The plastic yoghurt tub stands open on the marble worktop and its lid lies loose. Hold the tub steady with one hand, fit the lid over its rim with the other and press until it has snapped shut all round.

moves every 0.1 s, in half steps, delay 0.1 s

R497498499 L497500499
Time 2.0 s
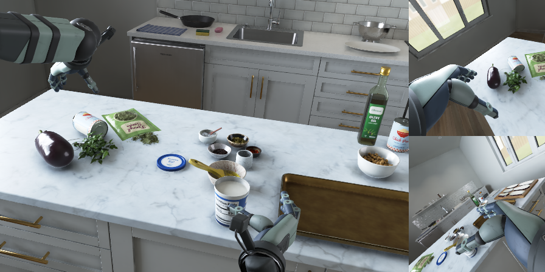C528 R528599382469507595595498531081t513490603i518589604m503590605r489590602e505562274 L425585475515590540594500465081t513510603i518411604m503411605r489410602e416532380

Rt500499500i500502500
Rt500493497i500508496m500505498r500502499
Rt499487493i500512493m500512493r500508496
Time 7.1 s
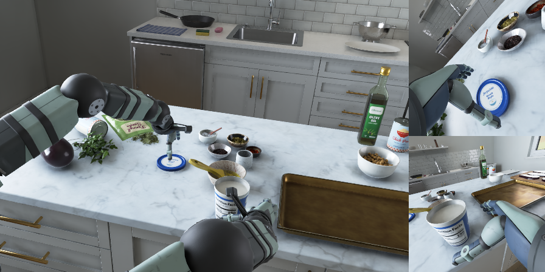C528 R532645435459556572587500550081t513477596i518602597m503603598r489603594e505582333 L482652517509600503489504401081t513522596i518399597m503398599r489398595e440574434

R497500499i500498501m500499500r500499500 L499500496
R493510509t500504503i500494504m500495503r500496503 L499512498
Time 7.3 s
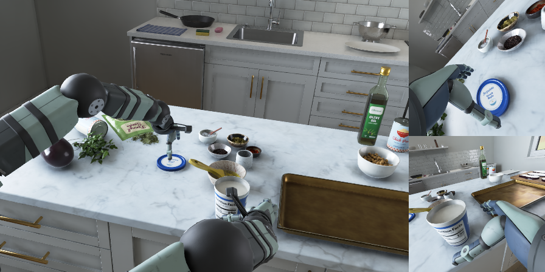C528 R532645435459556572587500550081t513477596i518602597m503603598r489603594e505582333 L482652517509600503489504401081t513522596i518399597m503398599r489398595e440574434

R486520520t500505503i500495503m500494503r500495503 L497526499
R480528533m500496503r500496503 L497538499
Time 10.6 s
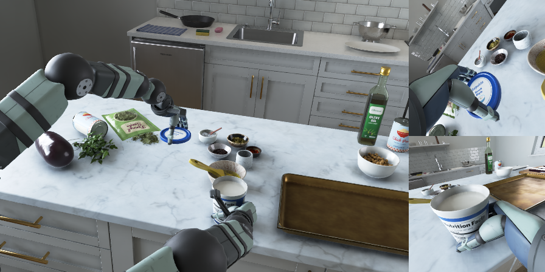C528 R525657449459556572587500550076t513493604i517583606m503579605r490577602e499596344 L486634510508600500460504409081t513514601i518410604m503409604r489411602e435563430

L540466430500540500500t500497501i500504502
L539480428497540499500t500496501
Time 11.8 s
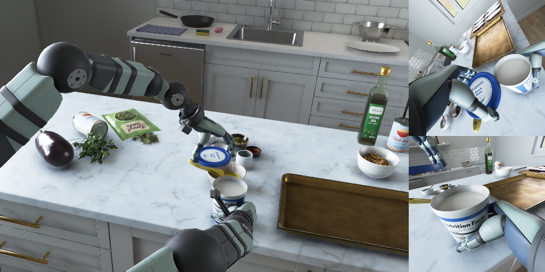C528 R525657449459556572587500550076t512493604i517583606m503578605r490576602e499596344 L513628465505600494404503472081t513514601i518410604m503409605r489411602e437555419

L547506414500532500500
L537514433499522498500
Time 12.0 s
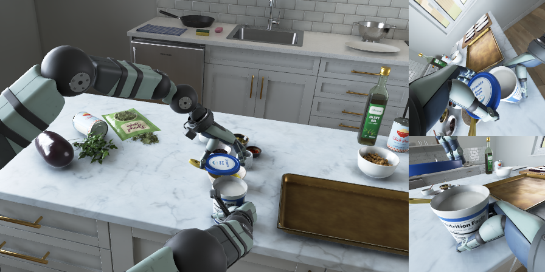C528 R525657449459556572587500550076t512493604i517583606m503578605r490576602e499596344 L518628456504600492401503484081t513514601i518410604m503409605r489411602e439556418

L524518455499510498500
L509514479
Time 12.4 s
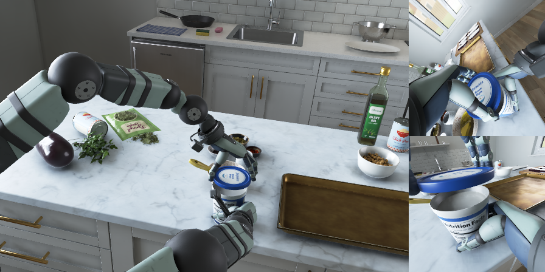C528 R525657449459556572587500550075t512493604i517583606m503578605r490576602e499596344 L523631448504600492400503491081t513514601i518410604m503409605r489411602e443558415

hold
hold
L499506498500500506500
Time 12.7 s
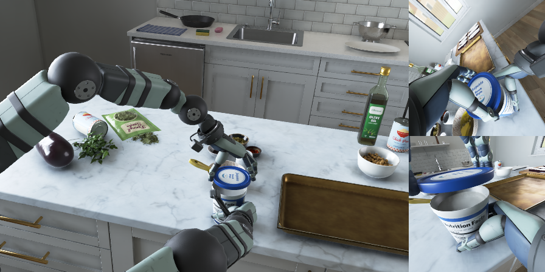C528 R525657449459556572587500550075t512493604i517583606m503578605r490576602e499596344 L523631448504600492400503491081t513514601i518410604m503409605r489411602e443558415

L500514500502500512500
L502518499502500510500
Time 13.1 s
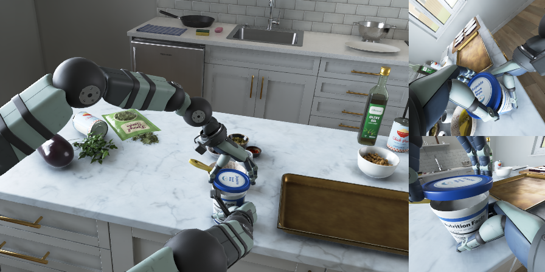C528 R525657449459556572587500550075t512493604i517583606m503578605r490576602e499596344 L523634449498600492400497491081t513514601i518410604m503409605r489411602e445560416

Lr501501500
hold
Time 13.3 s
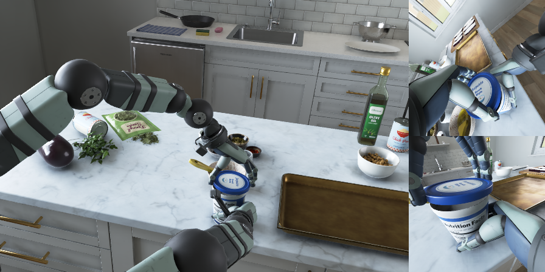C528 R525657449459556572587500550075t512493604i517583606m503578605r490576602e499596344 L523635449497600492400497491081t513514601i518410604m503409605r489411602e445561416

L497498497
hold
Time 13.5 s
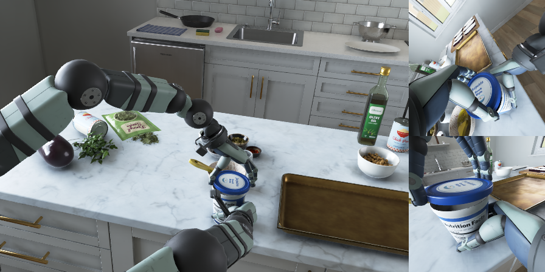C528 R525657449459556572587500550075t512493604i517583606m503578605r490576602e499596344 L523635449497600492400497491081t513514601i518410604m503409605r490410602e445561416

L497502497
L497506497
L495506498
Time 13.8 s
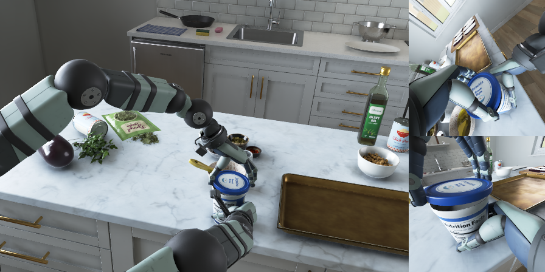C528 R525657449459556572587500550075t512493604i517583606m503578605r490576602e499596344 L523635449497600492400497491081t513514601i518410604m503409605r490410602e445561416

L492502496
L492502496500500494500
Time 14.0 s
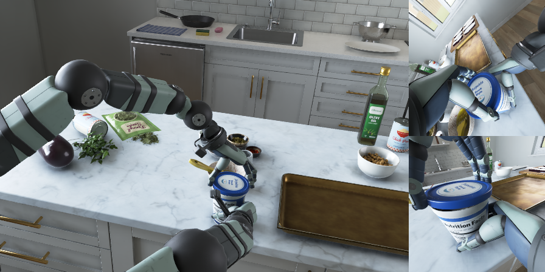C528 R525657449459556572587500550075t512493604i517583606m503578605r490576602e499596344 L522636449497600492400497491081t513514601i518410604m503409605r490410602e445562416

L494504496501500487500
L497506497502500489500
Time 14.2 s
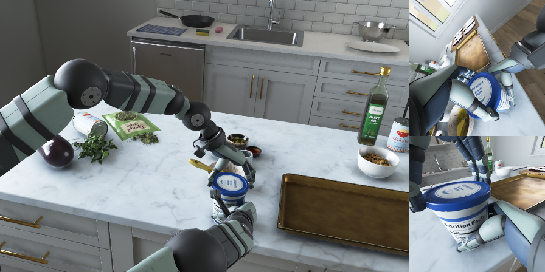C528 R525657449459556572587500550075t512493604i517583606m503578605r490576602e499596344 L522637449499600492400498491081t513514601i518410604m503409605r490410602e445561416

L497504497502500493500
hold
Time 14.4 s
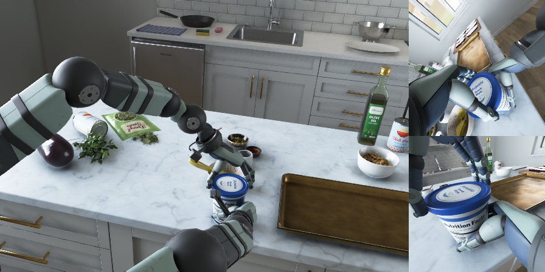C528 R525657449459556572587500550075t512493604i517583606m503578605r490576602e499596344 L522637449504600493400503491081t513514601i518410604m503409605r490410602e444560415

L497500497
hold
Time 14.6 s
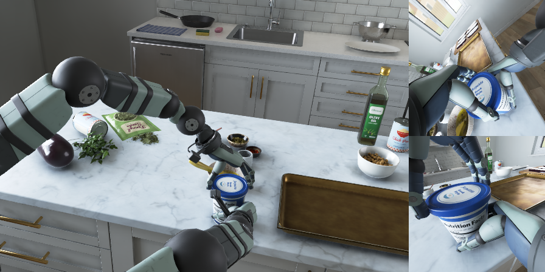C528 R525657449459556572587500550075t512493604i517583606m503578605r490576602e499596344 L522638449505600493400504491081t513514601i518410604m503409605r490410602e444560415

hold
Lt500498500i499503501m500501500
L499498496t500501500i500501500m500501500r500501500
Li500499500m500499500r500499500
L499494496t500501499i500499499
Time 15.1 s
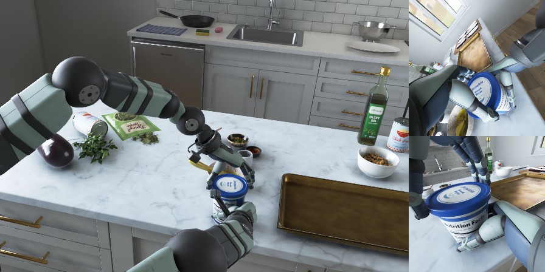C528 R525657449459556572587500550075t512493604i517583606m503578605r490576602e499596344 L522638449505600493400504491081t513515601i518409603m503408604r490410602e444560415

Rm500495500r500499500 L497488497t500501499i500499499m500498499r500498500
L499480498499502503500i500499499r500498499
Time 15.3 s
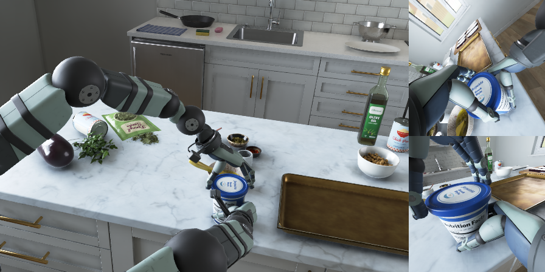C528 R525657449459556572587500550075t513493604i517583606m503578605r490576602e499596344 L522637449505600493400504491081t513515600i518409603m503407604r490409602e444560415

L499476503498502507500t500505498i500494496m500495497r500495497
L498476507498500507500t498504498i500490494m500493496r500493495
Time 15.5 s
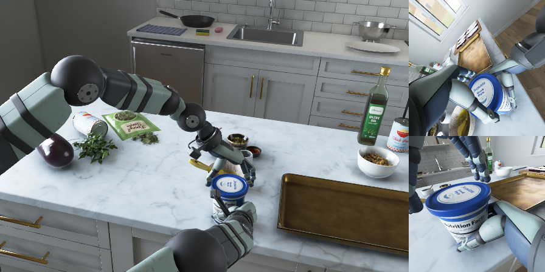C528 R525657449459556572587500550075t512493604i517583606m503578605r490575602e499596344 L522635449503600492400503492081t513516600i518410604m503406604r489408601e444559415

L498484505500500504500i500491494m500495496r500493496
Lt500501499i500494496
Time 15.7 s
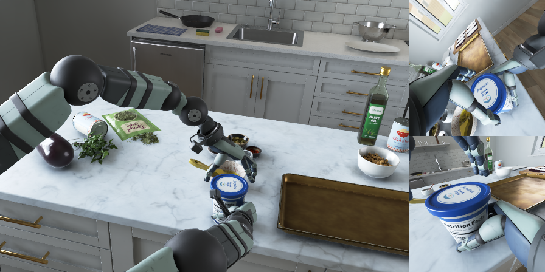C528 R525657449459556572587500550075t512493604i517582606m503577605r490575602e499596344 L521633450501600492400500492081t512520598i517405602m503402601r489403598e443560416

Lr500498499
hold
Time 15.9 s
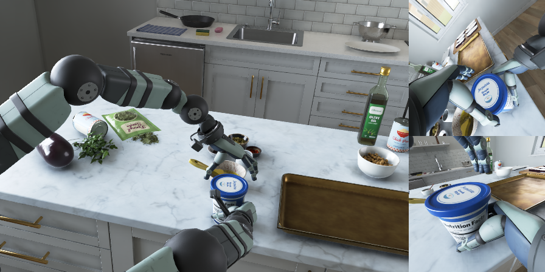C528 R525657449459556572587500550075t512493604i517582606m503577605r490575602e499596344 L521633450500600492400500492081t511520598i517402599m503401599r489400597e443560417

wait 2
Lt501497502i500505503m500503502r500504502
Lt501494504i500509505m500506504r500507504
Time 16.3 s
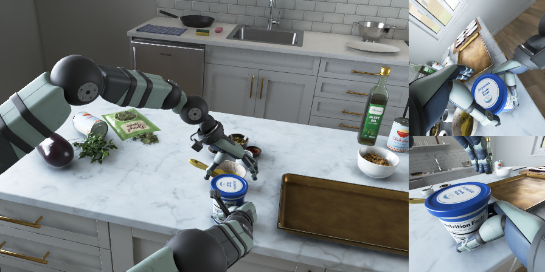C528 R525657449459556572587500550075t512493604i517582606m503577605r490575602e499596344 L521633450500600492400500492081t512520598i518401599m503401599r489400597e443560417

Lt500491505i500511506m500509506r500510505
Lt500491504i500511504m500511504r500511504
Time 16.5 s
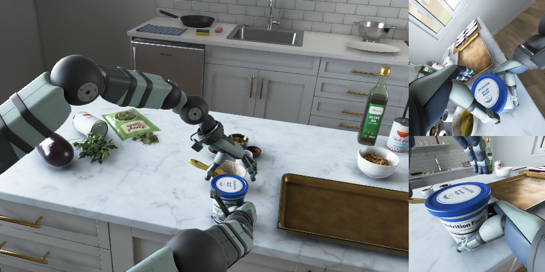C528 R525657449459556572587500550075t512493604i517582606m503577605r490575602e499596344 L521633450500600492400500492081t513517600i517407602m503404602r489405599e443560417

Lt500492503i500511502m500512502r500511502
Lt500492502i500509501m500512501r500510501
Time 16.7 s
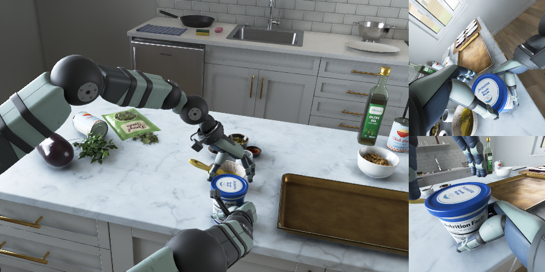C528 R525657449459556572587500550075t512493604i517582606m503577605r490575602e499596344 L521633450500600492400500492081t513511603i517414605m503411605r489412602e443560417

Lt500491501i500506500m500511500r500505500
Li500505500m500505500r500505500
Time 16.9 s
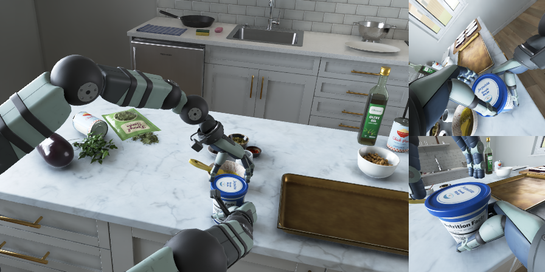C528 R525657449459556572587500550075t512493604i517582606m503577605r490575602e499596344 L521633450500600492400500492074t513506604i517420605m503419605r490418602e443560417

Lt500495500i500504500m500504500r500505500
Lt500495500
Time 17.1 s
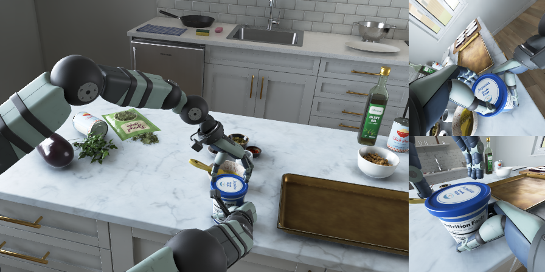C528 R525657449459556572587500550075t512493604i517582606m503577605r490575602e499596344 L521633450500600492400500492066t513501604i517423605m503423605r490420602e443560417

Lt500495500i500503500m500502500
Lt500499500i500501500
Lt500499500
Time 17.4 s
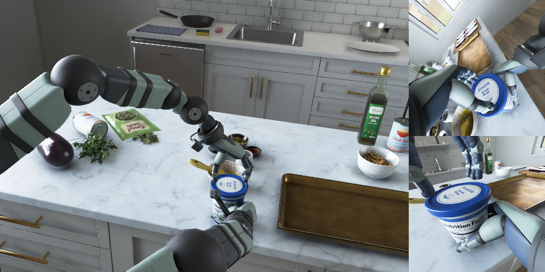C528 R525657449459556572587500550075t512493604i517582606m503577605r490575602e499596344 L521633450500600492400500492060t513497604i517425605m503425605r490424602e443560417

L497496497
hold
hold
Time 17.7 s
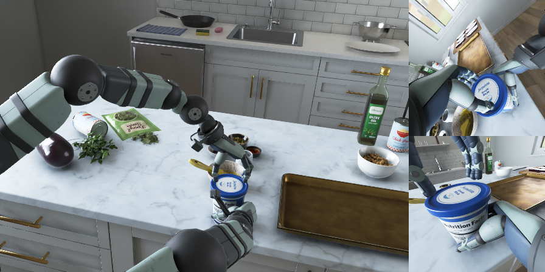C528 R525657449459556572587500550075t512493604i517582606m503577605r490575602e499596344 L521633450500600492400500492060t513497604i517425605m503425605r490424602e443560417

L499500498
L499502498
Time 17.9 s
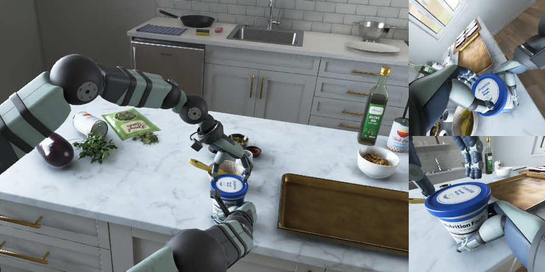C528 R525657449459556572587500550075t512493604i517582606m503577605r490575602e499596344 L521632450500600492400500492060t513497604i517425605m503425605r490424602e443559417

L499504496
L499504496
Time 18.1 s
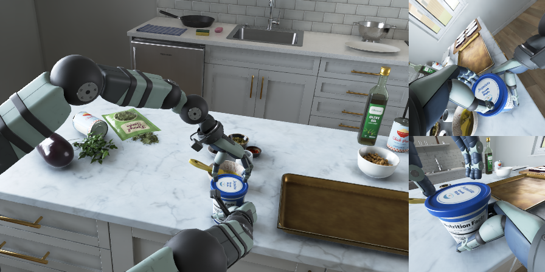C528 R525657449459556572587500550075t512493604i517582606m503577605r490575602e499596344 L521633450500600492400500492060t513497604i517425605m503425605r490424602e443560417

L499504496
L499504498
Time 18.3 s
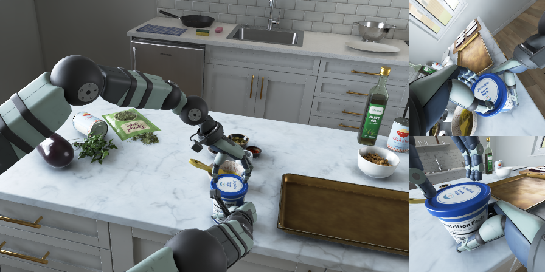C528 R525657449459556572587500550075t512493604i517582606m503577606r490575602e499596344 L521633450500600492400500492060t513497604i517425605m503425605r490424602e443560417

L499506498
L499508496
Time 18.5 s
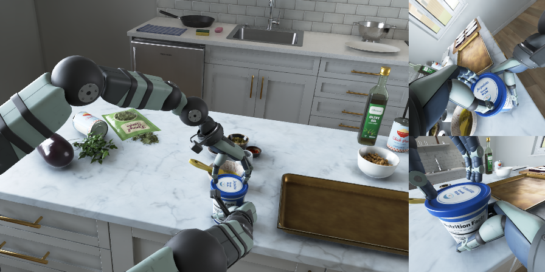C528 R525657449459556572587500550075t512493604i517582606m503577606r490575602e499596344 L521634450500600492400500492060t513497604i517425605m503425605r490424602e444560417

L497512497
L497516497m500499500
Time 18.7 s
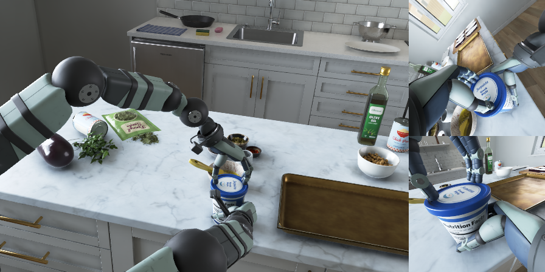C528 R525657449459556572587500550075t512492604i517582606m503577606r490575602e499596344 L522635450501600492400500492059t513497604i517425605m503425605r490424602e444560417

L499522496m500498501
R502500499 L499528498
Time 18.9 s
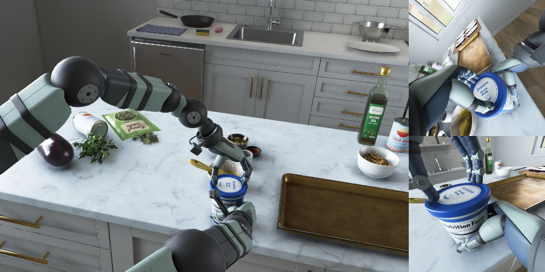C528 R524657448459556572587500550075t512492604i517582606m503577606r490575602e499596345 L521635450501600493400501492060t513498604i517425605m503426604r490424602e444561417

L498534501
L496540500t499498500m500496501
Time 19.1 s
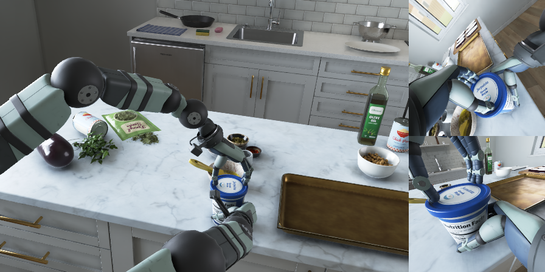C528 R525657448459556572587499550075t512492604i517582606m503577606r490575602e499597345 L522635450502600493400501492060t513499604i517425605m503427604r490424602e444561417

L494540500t499497501m500496502
Lt499496501m500495502
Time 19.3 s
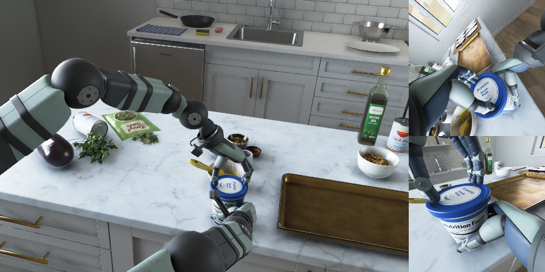C528 R524657448459556572587499550074t512493604i517582606m503577606r490575602e499597345 L522635450502600493400501492061t513499604i517425605m504427604r490424602e444561417

hold
L494542500t499495500m500494502
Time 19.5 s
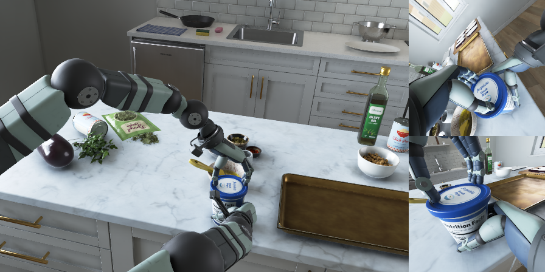C528 R524657448459556572587499550074t512493604i517582606m503577606r490575602e499597345 L522635450502600494400501492061t513499604i517425605m504427604r490424602e445562417

Rt502504501i500498500m500497500
Rt501502501i500499500m500498500 L494530500t499498501i500496500m499489502r500497500
Rt500499500i500501500m500499500 L494510500t499502501i500492500m499484502r500493500
Rm500501500r500501500 L494486500494500496500t499507501m499479501r500491500
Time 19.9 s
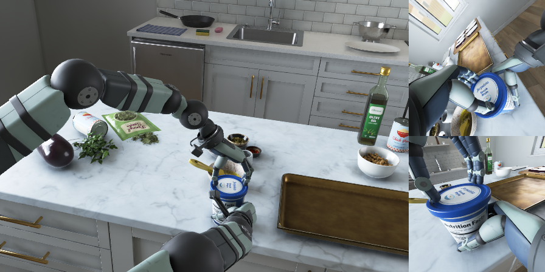C528 R524657448459556572587499550074t512493604i517582606m503578606r490575602e499597345 L522635450501600494400501492061t513498604i517424605m504426604r490423602e445562417

Rt499500500i500501500 L492462501490500480500t499514498i500492500m499474499r500489500e481480507
R500494496i500501500m500502500r500502500 L489440500488500468500t500512498i500492499m500485497e470470511
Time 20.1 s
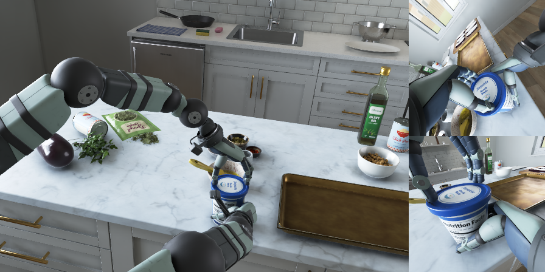C528 R525657449459556572587500550077t512491604i517583606m503578606r490575602e499597345 L521634450502600492400501492072t512501605i517418605m503415606r490417602e444561417

R501488487t499500500m500502500r500502500 L482438498489500466500t501507498m500500499r500495499e462470518
R506482476t500496499i500505498m500505500r500506500 L480444497489500466500i500497499m501508500
